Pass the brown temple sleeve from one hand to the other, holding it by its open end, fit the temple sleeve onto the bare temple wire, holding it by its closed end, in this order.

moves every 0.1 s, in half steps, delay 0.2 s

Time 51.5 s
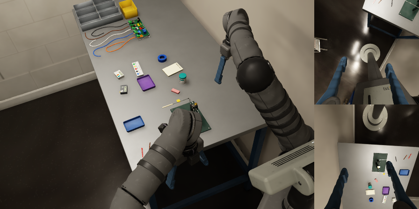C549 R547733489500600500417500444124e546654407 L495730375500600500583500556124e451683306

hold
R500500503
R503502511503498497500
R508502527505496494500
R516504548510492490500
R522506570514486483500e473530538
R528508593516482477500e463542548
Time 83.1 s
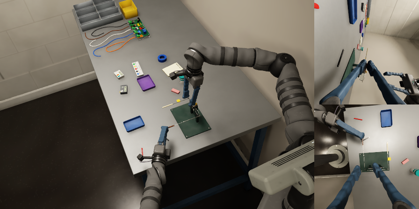C549 R502770490486599493456500590040e593714478 L472800476516501599501400501003e459773333

L503500500
hold
hold
hold
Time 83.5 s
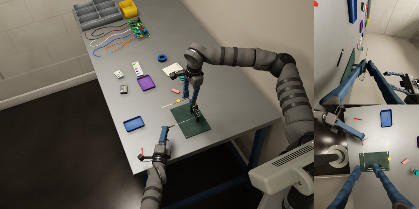C549 R502770490486599493456500590040e593714478 L473800476516501599501400500003e460773333

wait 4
L501500501
L503500503
L506500503500500503500
hold
L506500503
L506500503
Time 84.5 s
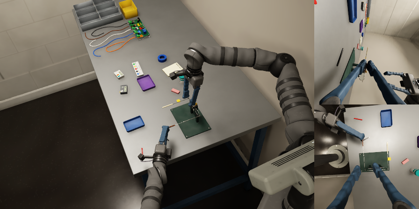C549 R502770490486599493456500590040e593714478 L474800476516501599501400500003e460773333

hold
hold
hold
hold
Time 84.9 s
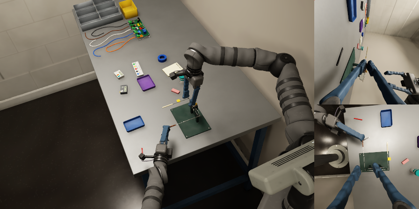C549 R502770490486599493456500590040e593714478 L474800477516501599502400500003e460774333

L503500500
L506500503
L509500503
L510500504
L513500504
L514500505
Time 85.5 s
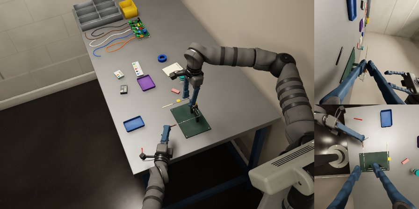C549 R502770490486599493456500590040e593714478 L475800477516501599502400500003e461774333

L516500507
L516500507
L520500508
L524500509
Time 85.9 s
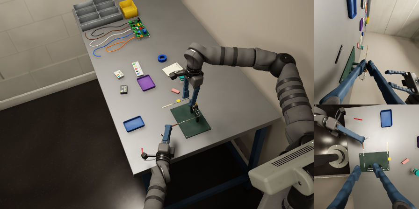C549 R502770490486599493456500590040e593714478 L477800478515501599502400500003e462775333

L523500508
L524500509
L527500509
L529500510
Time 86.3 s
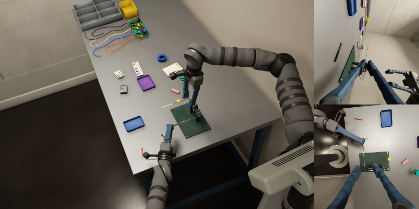C549 R502770490486599493456500590040e593714478 L479800479515501599502400500003e463777334

R499500501 L524500509
L520500508
R500500500 L516500507
L514500505
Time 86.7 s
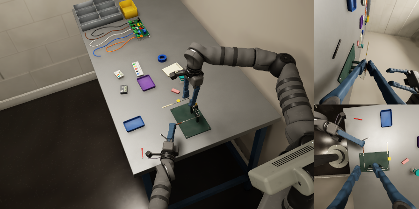C549 R502770490486599493456500590040e593714478 L482800480515501599502400500003e465779335

L513500504
L513500504
hold
hold
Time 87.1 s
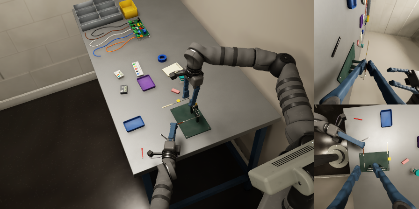C549 R502770490486599493456500590040e593714478 L484800480515501599502400500003e466780335

hold
L504500501
L500500500
L499500499
L497500497
hold
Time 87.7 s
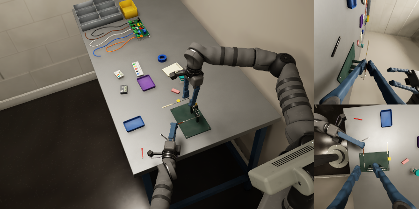C549 R502770490486599493456500590040e593714478 L484800480515501599502400500003e466780335

hold
L499500499
L500500500500500500524
hold
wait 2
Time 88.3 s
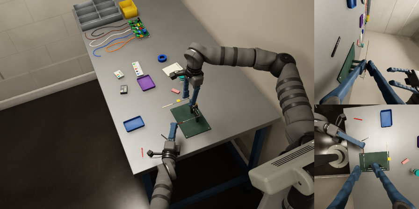C549 R502770490486599493456500590040e593714478 L484800480516501599502400500003e466779335

hold
hold
L501500496
L504498479
L507496455
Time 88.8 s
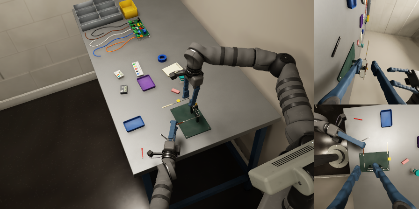C549 R502770490486599493455500590040e593714478 L484800480516501599502400500030e466779335

R500500500 L510484425
L511472403
L510456399
L506446409
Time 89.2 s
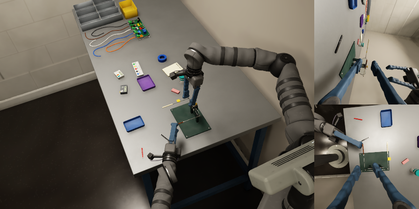C549 R502770490486599493456500590040e593714478 L484799475516501599502400501030e466785328

L504448435
L503458456
L502472477
hold
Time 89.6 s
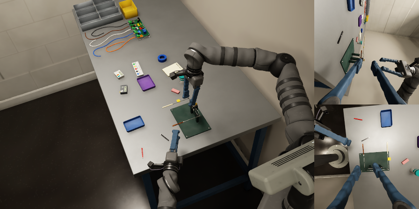C549 R502770490486599493456500590040e593714478 L486792460516501599502400501030e473800313

hold
hold
hold
hold
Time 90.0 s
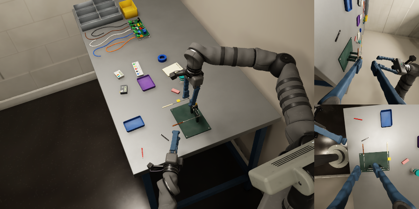C549 R502770490486599493456500590040e593714478 L486789457516501599502400501030e474802310

hold
hold
hold
hold
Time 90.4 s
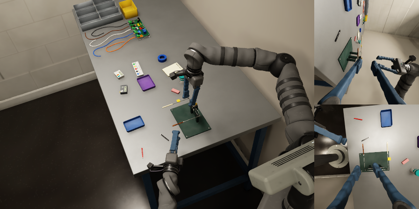C549 R502770490486599493456500590040e593714478 L486789457516501599502400500030e474802310

hold
hold
hold
hold
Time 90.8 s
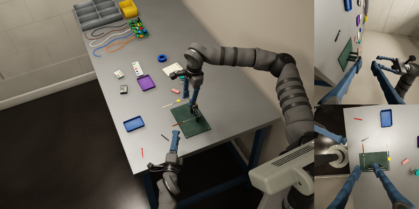C549 R502770490486599493456500590040e593714478 L486789457516501599502400500030e474802310

done
